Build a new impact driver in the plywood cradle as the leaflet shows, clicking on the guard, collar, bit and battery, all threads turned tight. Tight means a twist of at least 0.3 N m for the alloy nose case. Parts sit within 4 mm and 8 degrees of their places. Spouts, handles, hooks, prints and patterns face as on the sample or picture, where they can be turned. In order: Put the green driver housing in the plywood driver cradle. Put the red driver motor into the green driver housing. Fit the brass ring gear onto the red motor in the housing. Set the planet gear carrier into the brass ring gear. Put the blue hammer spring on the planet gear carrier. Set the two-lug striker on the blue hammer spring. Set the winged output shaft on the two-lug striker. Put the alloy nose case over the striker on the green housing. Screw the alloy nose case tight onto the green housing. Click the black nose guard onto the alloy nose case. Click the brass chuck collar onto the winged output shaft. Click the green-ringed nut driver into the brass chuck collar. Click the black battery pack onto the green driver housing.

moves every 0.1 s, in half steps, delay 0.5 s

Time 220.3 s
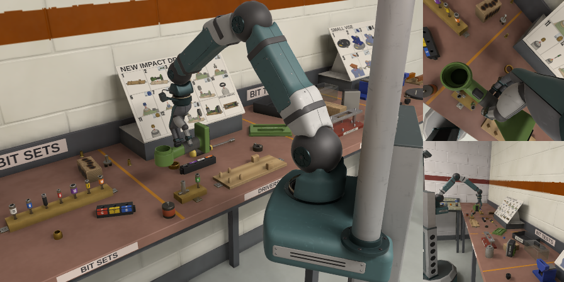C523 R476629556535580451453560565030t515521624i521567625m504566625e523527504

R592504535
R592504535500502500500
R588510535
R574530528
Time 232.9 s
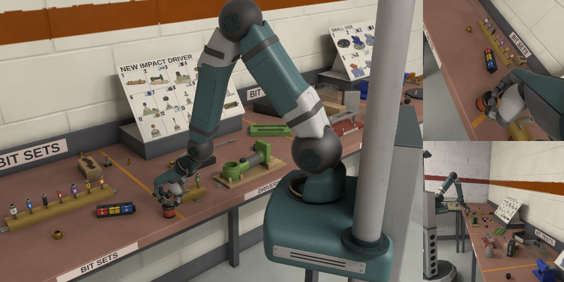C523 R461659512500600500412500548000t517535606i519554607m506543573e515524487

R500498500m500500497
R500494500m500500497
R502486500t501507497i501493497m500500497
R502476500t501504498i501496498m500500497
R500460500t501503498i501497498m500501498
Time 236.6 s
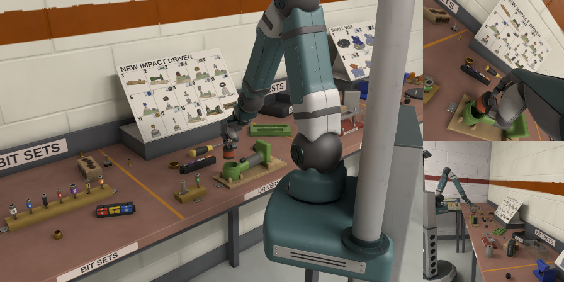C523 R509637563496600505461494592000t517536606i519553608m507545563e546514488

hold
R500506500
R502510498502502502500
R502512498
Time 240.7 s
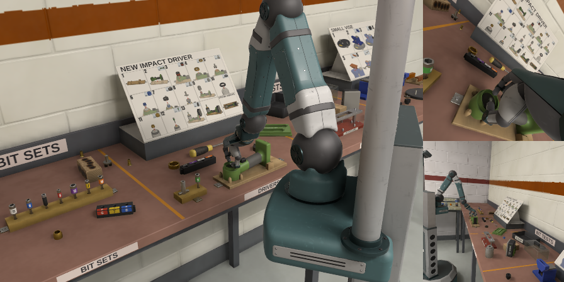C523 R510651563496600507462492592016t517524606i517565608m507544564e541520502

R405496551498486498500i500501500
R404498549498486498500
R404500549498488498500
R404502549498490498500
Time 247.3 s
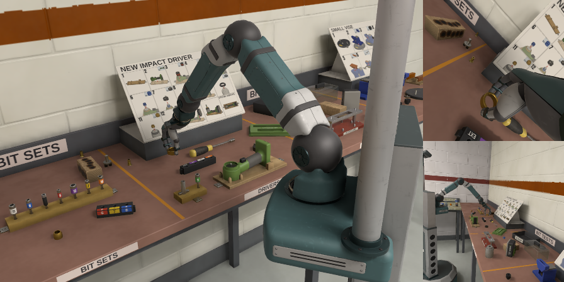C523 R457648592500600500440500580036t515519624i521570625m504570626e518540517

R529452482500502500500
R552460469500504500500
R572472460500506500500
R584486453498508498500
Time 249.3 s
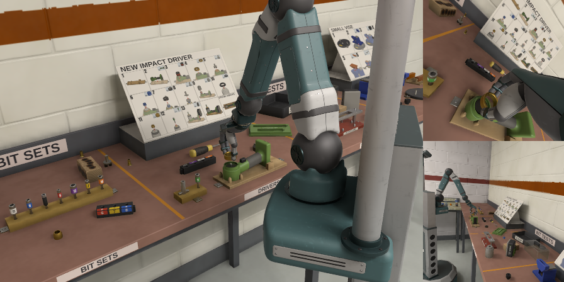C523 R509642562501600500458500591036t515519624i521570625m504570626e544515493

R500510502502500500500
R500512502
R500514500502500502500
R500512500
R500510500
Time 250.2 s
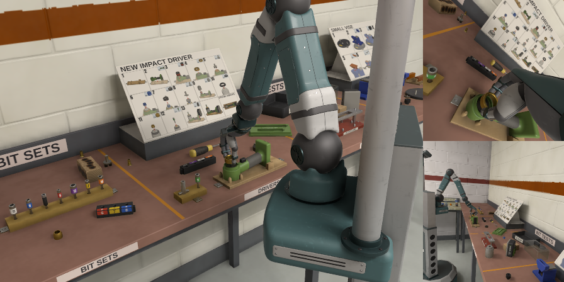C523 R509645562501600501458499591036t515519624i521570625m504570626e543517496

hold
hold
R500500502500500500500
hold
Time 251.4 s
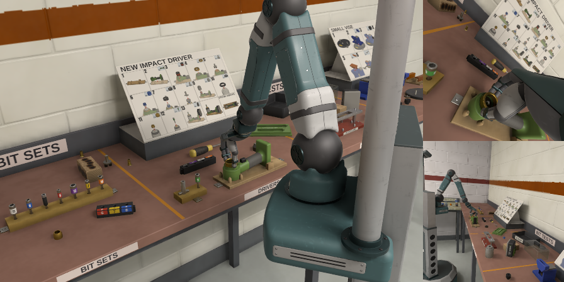C523 R509648563501600502458498591036t515519624i521569625m504570625e541519499

Rt500504500i500498500m500499500
Rt500499500i500501500m500501500
Rt500497500i500503500m500503500
Rt500496500i500505500m500505500
Rt501495500i500508500m500507500
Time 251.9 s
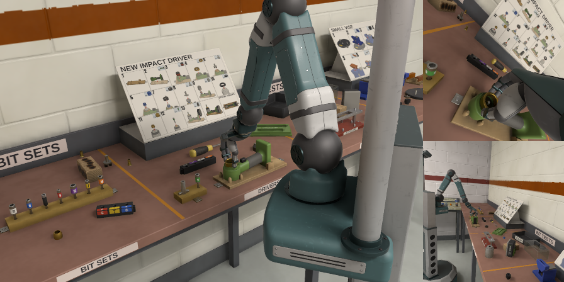C523 R509648563501600502458498591036t514519624i521569625m504570625e541519499

Rt501498500
hold
Rt500501500i500501500
R500498500
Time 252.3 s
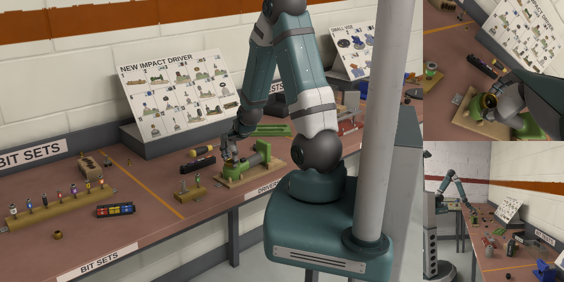C523 R509648563501600502458498591040t514517624i521572626m504572625e541519499

R500494498t500506500i500495500m501496500
R500482498t500513500i500488500m501489500
R500468498i500488500m500489500
R500460498498500500500t500503499i500498499m500499500
R500458500498502500500t500501500i500497500m500498500
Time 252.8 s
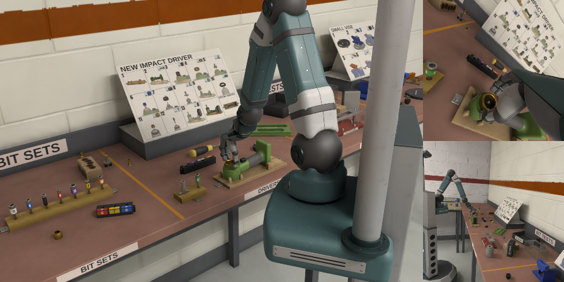C523 R509648563501600502458498591050t515514624i521579626m504579625e541519499

R500466502498502500500t500501500i500497500m500499500
R500478502496502500500t501508499i500492499m500496500
R500490500t500502500i500499500m500497500
Rt500503500i500499500m500499500
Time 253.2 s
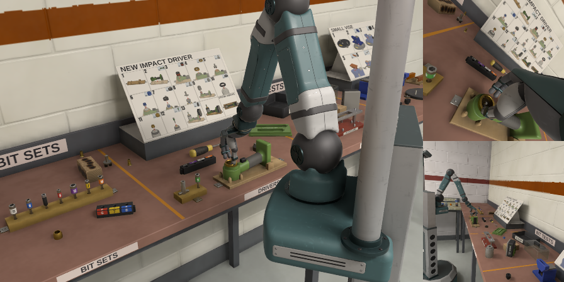C523 R509646563501600502458498591035t515522625i521571626m504572625e543517495

Rt500498500i500503500m500499500
Rt500499500i500501500
hold
B506500508
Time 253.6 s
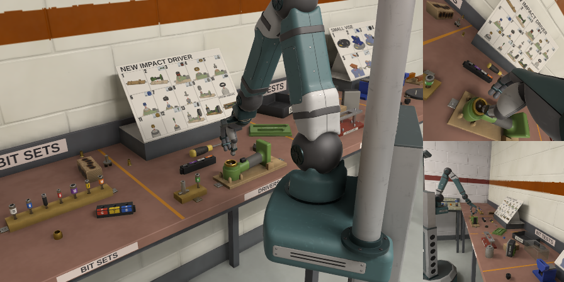C523 R509637563500600500459500591025t515527624i521565625m504568625e546514489

B518500522
B531501539
R492502502 B542502553
R496500500 B550503562
B554503566
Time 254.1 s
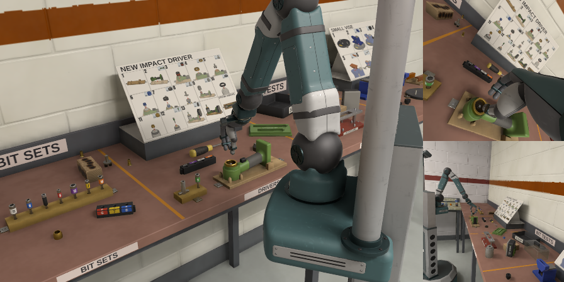C523 R509637562500600500459500591023t515528624i521566625m504566625e546514489

B554503566
B551503562
B544502554
B533502540
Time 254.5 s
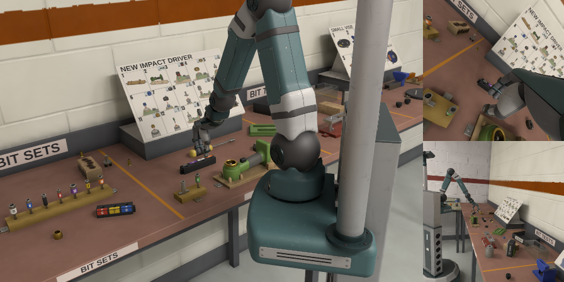C523 R482637558500600500447500585023t515528624i521566625m504566625e531514490

B521501525
B508500509
R504500502500502502500
hold
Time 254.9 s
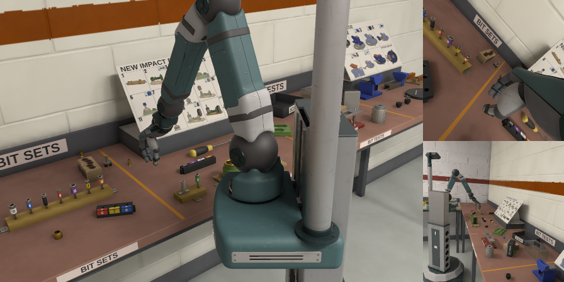C523 R441637544501600500432500573023t515528624i521566625m504566625e503514487

R500500500500500500500
hold
hold
hold
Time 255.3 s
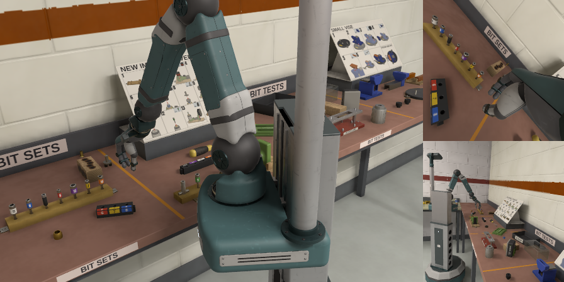C523 R429637538501600500427500569023t515528624i521566625m504566625e491514484

R493500512
R481500527500502500500
R472500544500504500500
R467500558500504500500
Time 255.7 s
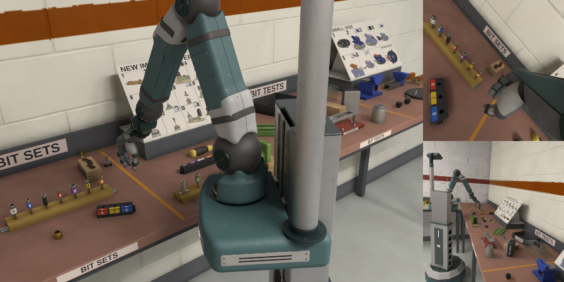C523 R430637539500600500428500569023t515528624i521566625m504566625e492514485

R458500574500504500500
R449498587500506500500
R445500591500506502500
R445500591502504502500
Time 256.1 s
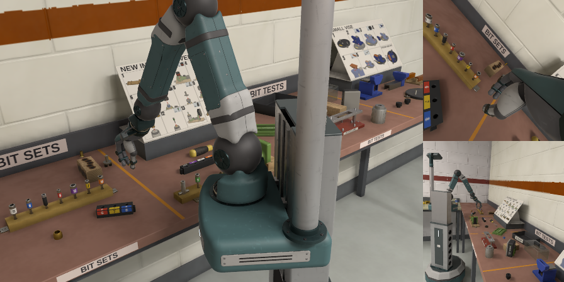C523 R427637543500600500428500570023t515528624i521566625m504566625e490515486

R447498593502504502500
R445498593502504500500
R445500593500504500500
R447502593502504502500
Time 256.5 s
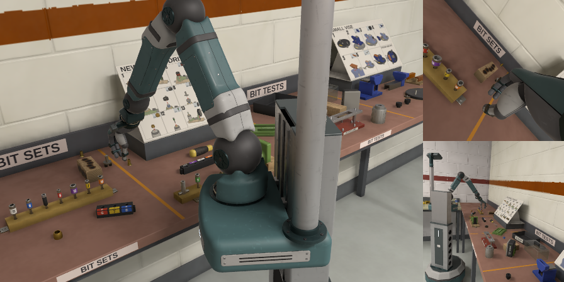C523 R418637557501600499431501572023t515528624i521566625m504566625e483520495

R449506587502504502500
R454512577
R467526556
R480536535
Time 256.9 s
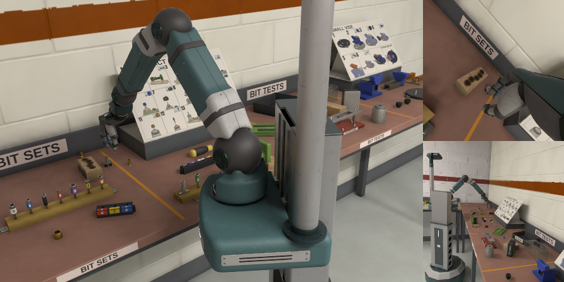C523 R405637579501600499433501574023t515528624i521566625m504566625e474529507

R491534517
R498524506
R500512500
R500504500
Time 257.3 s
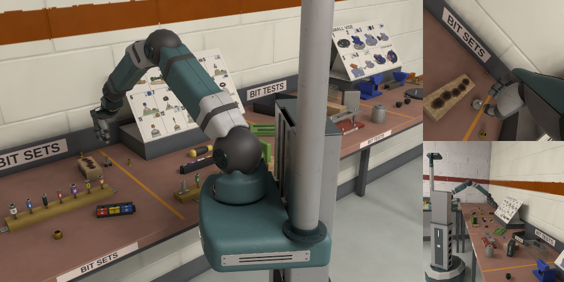C523 R394639597501600499435501576023t515528624i521566625m504566625e467543518

hold
hold
R502508498
R502520498
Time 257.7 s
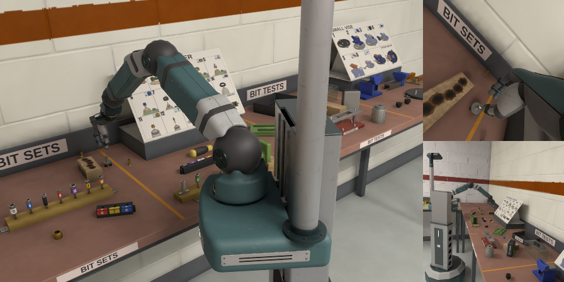C523 R392645601500600500435500576023t515528624i521566625m504566625e464551522

R502532498
R500538498
R500534500
R500528500t500504500i500496500m500496500
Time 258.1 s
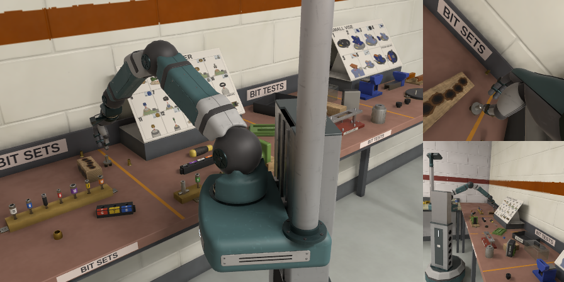C523 R392646601500600500435500576023t515528624i521566625m504566625e464551522

R500520500
R500512500i500495500m500495500
Rt500503500i500495500m500495500
Rt500503500i500495500m500495500
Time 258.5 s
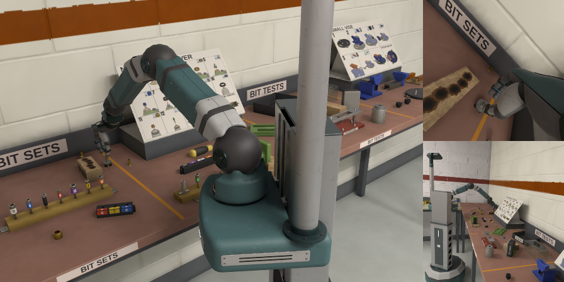C523 R392653600500600500435500576023t515528624i521566625m504566625e463554523

Ri500495500m500495500
Rt500503500i500495500m500495500
Rt500503500i500495500m500495500
Rt499504500i500494500m500495500
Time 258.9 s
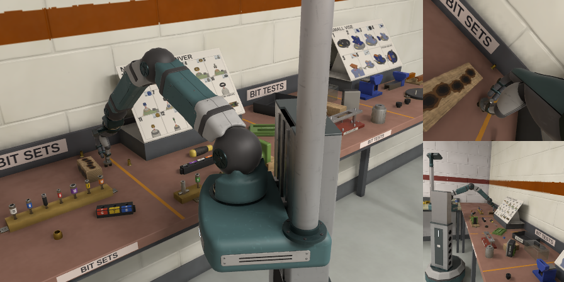C523 R392657600500600500435500576015t515531624i521561625m504562625e462556524

Rt500502499i500498499m500499499
Rt500508497i499496497m500499498
Rt501513495i499494496m500498497
Rm500497498
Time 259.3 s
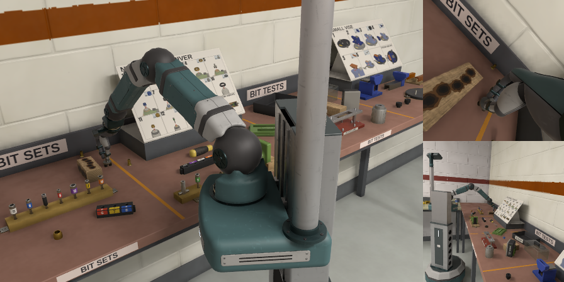C523 R392657600500600500435500576007t516534624i521556626m504556625e462556524

R500498500t501507498i500496498m500497499
R500494500t501506499
R500488500
R502482500i499495499
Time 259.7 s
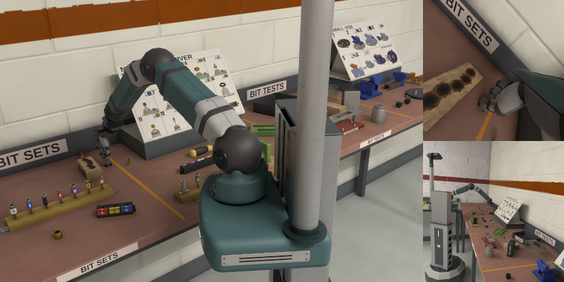C523 R392657600500600500435500576004t515535624i521554625m504555625e462556524

R502470500
R500454500
R500436500
R500418500t501509497i500494497m501496498
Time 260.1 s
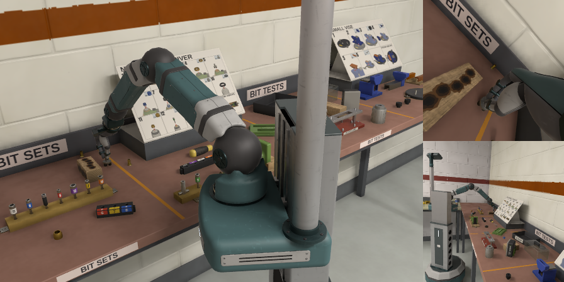C523 R392656600500600500435500576004t515536624i521554625m504555625e462556524

R500414500t501510496i500493497m501495498
R500422500t501512496i500492497
R500436500
R500452500
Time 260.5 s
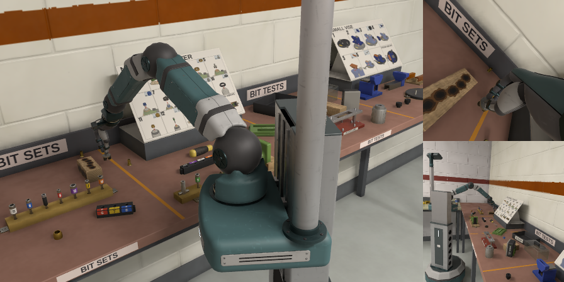C523 R392648600500600500435500576004t515536624i521554625m504555625e463552523

R500470500i499493498m500494498
R500488500
hold
hold
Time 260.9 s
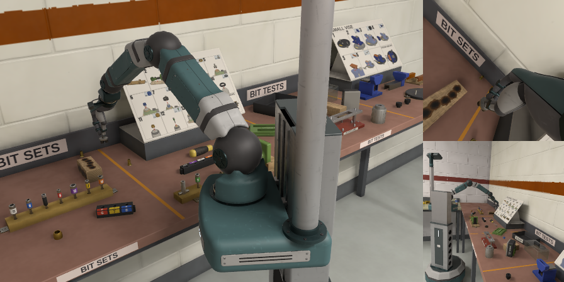C523 R392631600500600500435500576003t516536624i522553625m505555625e466545519

hold
B497500501
B490500506
B480500512
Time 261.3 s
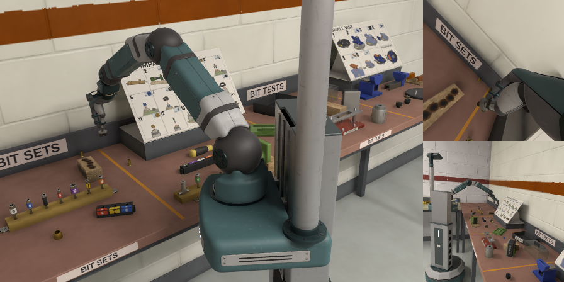C523 R392625600500600500435500576002t516536624i522552625m504555626e468542517

B469499519
B459499525
R502498498 B451499529
B445499532
B440498537
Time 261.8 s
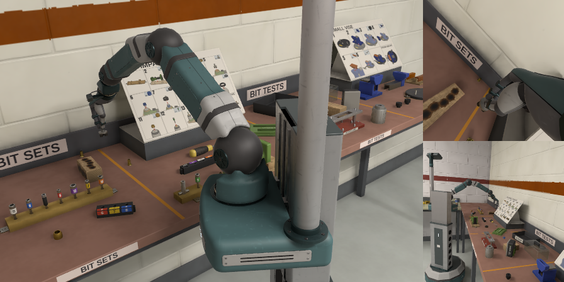C523 R393626599500600500435500576002t516536624i522552625m504555626e469542517

R500498498 B436498540
B434498540
B434498539
B436498539
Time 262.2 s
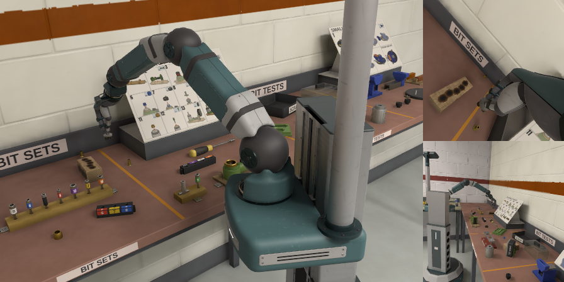C523 R401626591500600500429500571002t516536624i522552625m504555626e482542514

B440498537
B445498534
B453498529
Rm500494496 B461499523
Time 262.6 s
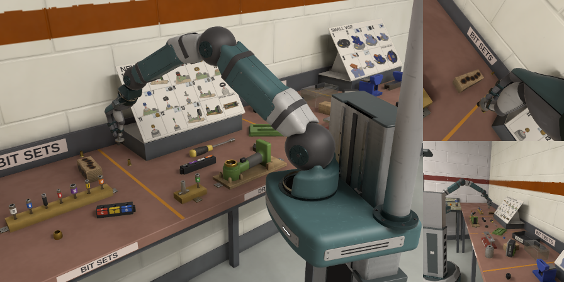C523 R415625577500600500421500562002t516536624i522552625m504555626e505542511

R498502500 B470499517
R500502502 B481499511
B491499505
R496500500
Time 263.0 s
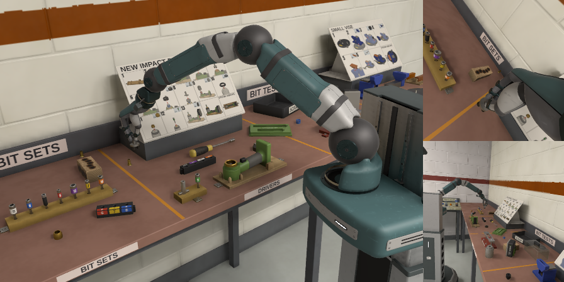C523 R430625566500600500415500552002t516536624i522552625m504555626e526542511

hold
hold
hold
R516500499500500500500 B500500500
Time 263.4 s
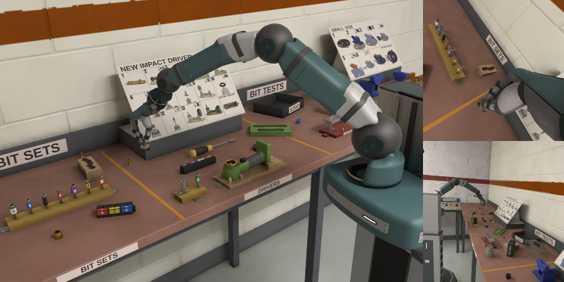C523 R438625562500600500412500547002t516536624i522552625m504554625e538542512

R532502498500502500500
R550502499502504502500
R566502498502504502500
R582504498502506500500
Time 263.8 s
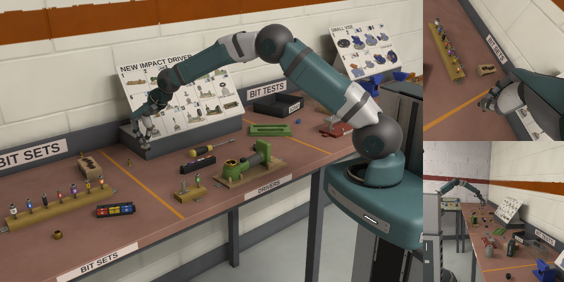C523 R438625562500600500412500547002t516537624i522552625m504554625e538542512

R596506499502508500500
R604506498502508502500
R608506500502508502500
R606506500502510500500
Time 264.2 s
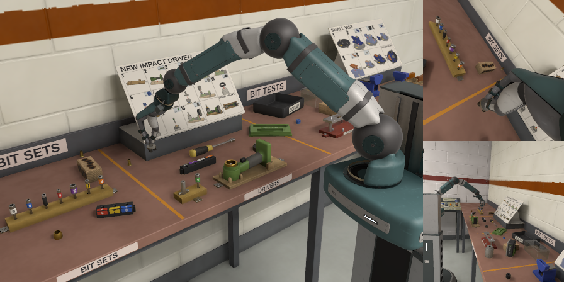C523 R444626562499600501413499549002t516537624i522552625m504554625e542538511

R606506500502510500500
R606508500502512500500
R604506500502512500500
R598508501502512500500
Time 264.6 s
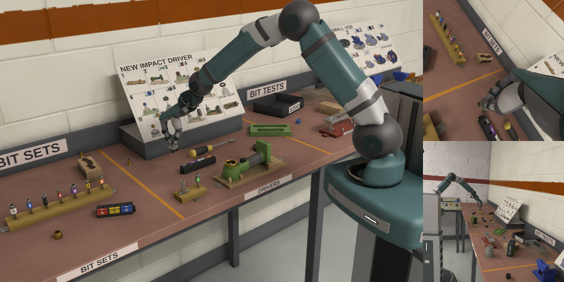C523 R464627562498600503415497553002t516537624i522552625m504554625e554527508

R588512501502512500500
R568518502502508500500
R548524503502506500500
R526524505
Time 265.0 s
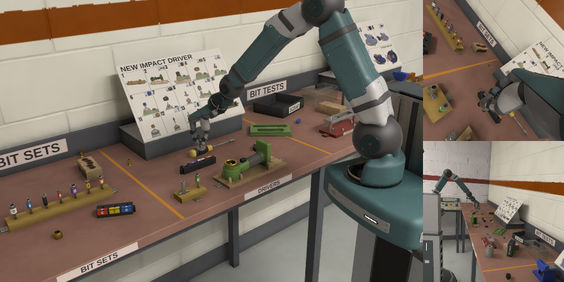C523 R488629561497600505420494560002t516537624i522552625m504554625e567519504

R510518503
R504510502500500498500
hold
hold
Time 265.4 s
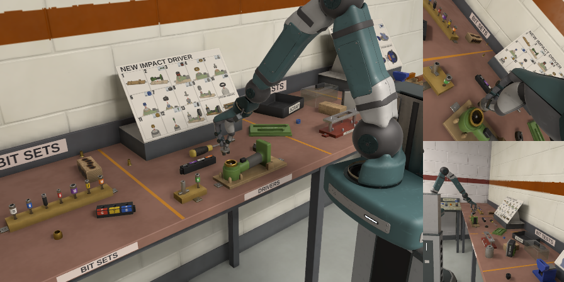C523 R506631561496600507425493566002t516537624i522552625m504554625e575515501

hold
R498502502498502500500
R498506502498504502500
R500510502496506502500
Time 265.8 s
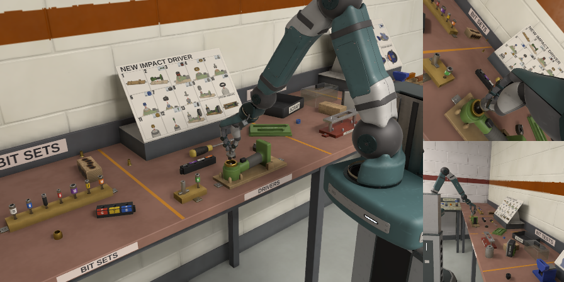C523 R510635561497600507426493567002t516537624i522552625m504554625e574516502

R500512502496506502500
R500510502496504502500
R500508502498504502500
R500510502
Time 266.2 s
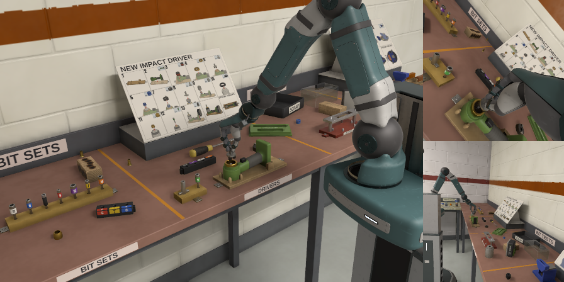C523 R510636562497600507427493568002t516537624i522552625m504554625e574516503

R500514500
R500516500
R500518500
R500514500
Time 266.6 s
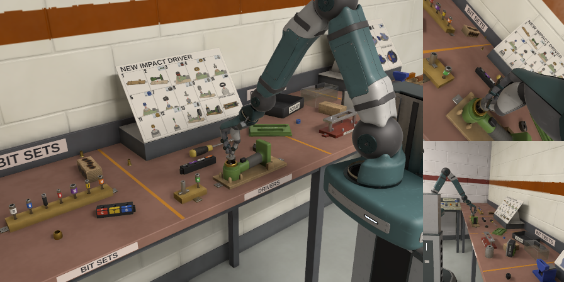C523 R509638562495600504430494571002t516537624i522552625m504554625e573517504

R500508500
hold
hold
hold
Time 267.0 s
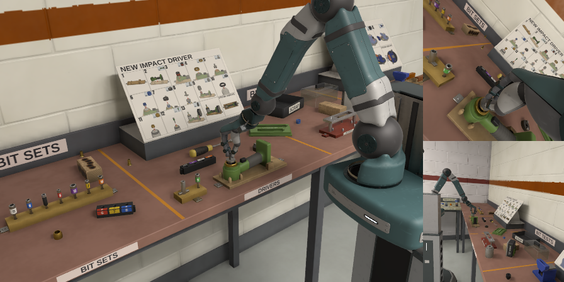C523 R509641562495600504430493571002t516537624i522552625m504554625e571518506

R500500500t501505499i499497499m501497499
Rt501500500i500499500m500499500
Rt500498500i500502500m500502500
Rt500496500i500504500m500504500
Rt499493500i501514501m500509500
Ri500513499m500510500
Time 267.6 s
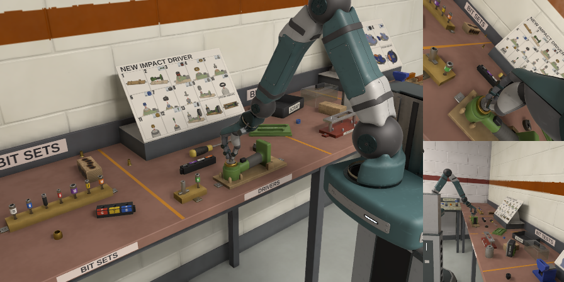C523 R509643562495600504430493571002t516537624i522552625m504554625e570519507

Rt500498500i499508499m500506500
Ri499501499m500501500
R500496500t500501500
R500490500
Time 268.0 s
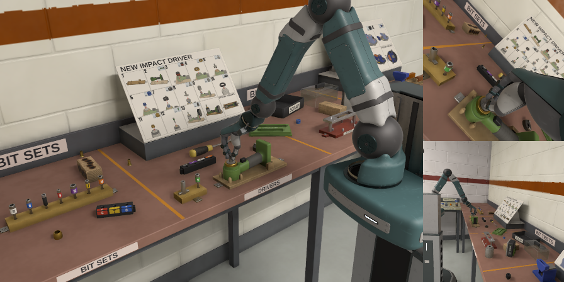C523 R509643562495600504430493571006t516534624i522554625m504557625e570519507

R500478500t500493500i500506500m500506500
R500466500
R500458500498500498500
R500456500496500496500
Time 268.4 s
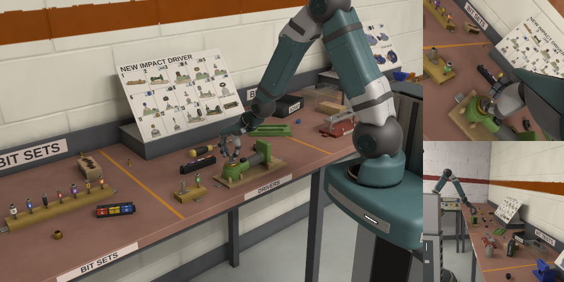C523 R509643562495600504430493571021t515529624i521565625m504565625e570519507

R500466500496498494500
R498482500496498492500
R498494502496500494500
R498498502498500498500
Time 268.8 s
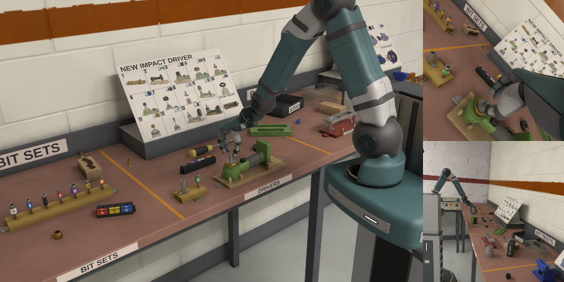C523 R509639562495600504430493571028t515525624i521569625m504569625e572517505

hold
hold
B497500500
B488500501
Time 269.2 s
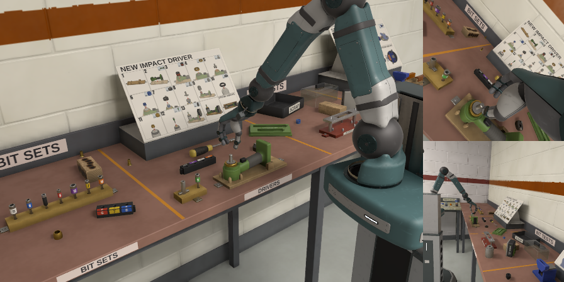C523 R510632562499600501429499571032t515523624i521570625m504570625e576515501

B475500502
B463500502
B453500503
B445500504
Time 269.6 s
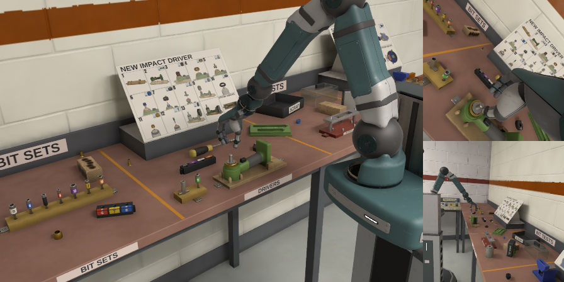C523 R509631562500600500429500571032t515523624i521570625m504570625e576515501

B440500504
B438500505
B439500505
B443500505
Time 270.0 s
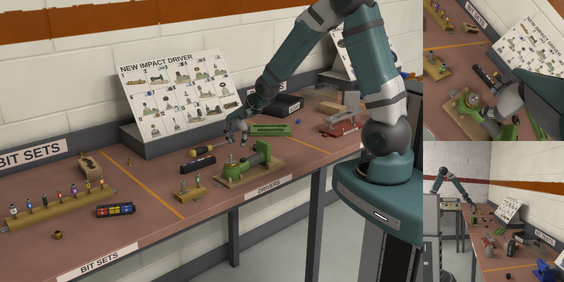C523 R518631565500600500429500570032t515523624i521570625m504570625e585515505

B450500504
B459500504
B470500503
B483500501
